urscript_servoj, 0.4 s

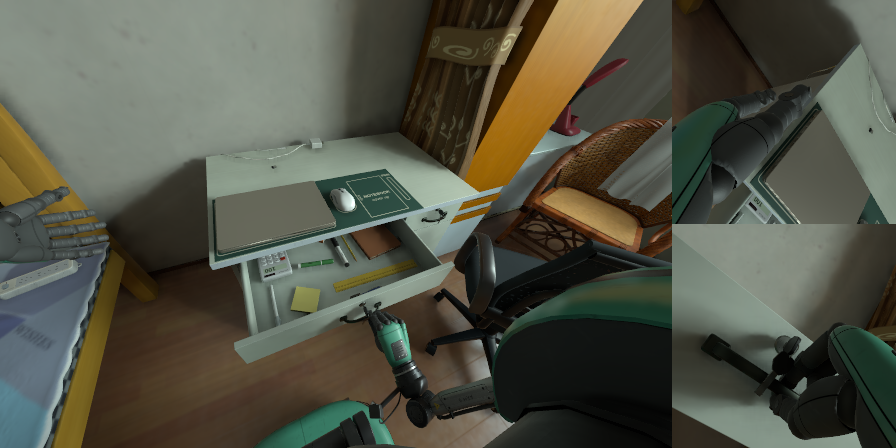R joints 11 52 -84 88 -93 -89 144, 333 -254 653, 88 -2 -48, 48 0 88, 0, tips 15 44 123, 17 53 124, 6 45 63, -10 43 56, -22 42 51. L joints 23 44 -2 116 60 -67 108, 569 217 985, 41 -88 -25, -60 -47 65, 34, tips 69 -88 87, 32 -133 108, 6 -141 114, -21 -133 109, -46 -112 94. Torso joints 222. Base. Head -23 37. Camera 147 -35 1273, 63 -31 -71, -39 -92 6
servoj([0.1899, 0.9058, -1.4613, 1.5312, -1.6304, -1.5575, 2.5088]) # right
rq_move(255) # right
set_thumb([0.015, 0.044, 0.123]) # right
set_index([0.017, 0.053, 0.124]) # right
set_middle([0.006, 0.045, 0.063]) # right
set_ring([-0.010, 0.043, 0.056]) # right
set_little([-0.022, 0.042, 0.051]) # right
servoj([0.3996, 0.7651, -0.0262, 2.0174, 1.0539, -1.1717, 1.8904]) # left
rq_move(165) # left
set_thumb([0.069, -0.088, 0.087]) # left
set_index([0.032, -0.133, 0.108]) # left
set_middle([0.006, -0.141, 0.114]) # left
set_ring([-0.021, -0.133, 0.109]) # left
set_little([-0.046, -0.112, 0.094]) # left
set_torso([0.222])
set_base([0.000, 0.000, 0.0000])
set_head([-0.4018, 0.6529])

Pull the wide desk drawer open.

servoj([0.0992, 0.9180, -1.4944, 1.5550, -1.6888, -1.6646, 2.4942]) # right
set_thumb([0.021, 0.080, 0.100]) # right
set_index([0.025, 0.017, 0.099]) # right
set_little([-0.021, 0.041, 0.051]) # right
servoj([0.3930, 0.7671, -0.0201, 2.0238, 1.0555, -1.1714, 1.8913]) # left
set_index([0.033, -0.134, 0.106]) # left
set_ring([-0.021, -0.132, 0.109]) # left
set_little([-0.046, -0.111, 0.094]) # left
set_base([0.000, 0.000, -0.0001])
